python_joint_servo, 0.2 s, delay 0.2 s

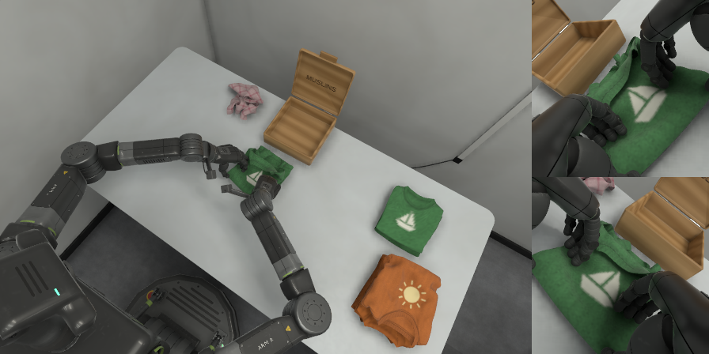R joints 74 32 -76 94 43 -63 59, 590 -72 27, -3 13 -99, 99 16 0, 44, tips 15 18 124, 21 76 125, 4 77 125, -12 77 122, -27 78 109. L joints 78 28 -79 80 65 -51 25, 613 47 25, -7 -12 -99, -86 52 0, 43, tips 15 -18 124, 21 -76 125, 4 -76 125, -13 -77 122, -28 -78 110. Torso joints 186. Base. Camera 264 -312 1072, 34 22 -91, 53 -85 -1
right.servo_j([1.298, 0.553, -1.335, 1.633, 0.752, -1.106, 1.023])
right.gripper.move(0.044)
right.move_thumb(0.015, 0.018, 0.124)
right.move_index(0.021, 0.076, 0.125)
right.move_middle(0.004, 0.077, 0.125)
right.move_ring(-0.012, 0.077, 0.122)
right.move_little(-0.027, 0.078, 0.109)
left.servo_j([1.370, 0.484, -1.378, 1.394, 1.130, -0.885, 0.435])
left.gripper.move(0.043)
left.move_thumb(0.015, -0.018, 0.124)
left.move_index(0.021, -0.076, 0.125)
left.move_middle(0.004, -0.076, 0.125)
left.move_ring(-0.013, -0.077, 0.122)
left.move_little(-0.028, -0.078, 0.110)
torso.move(0.186)
base.move(0.000, 0.000, 0.000)

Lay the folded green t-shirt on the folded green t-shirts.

right.servo_j([1.291, 0.552, -1.336, 1.628, 0.744, -1.097, 1.026])
right.move_thumb(0.015, 0.017, 0.124)
right.move_middle(0.005, 0.077, 0.125)
right.move_little(-0.027, 0.079, 0.109)
left.servo_j([1.364, 0.482, -1.379, 1.389, 1.126, -0.878, 0.434])
left.gripper.move(0.044)
left.move_middle(0.004, -0.077, 0.125)
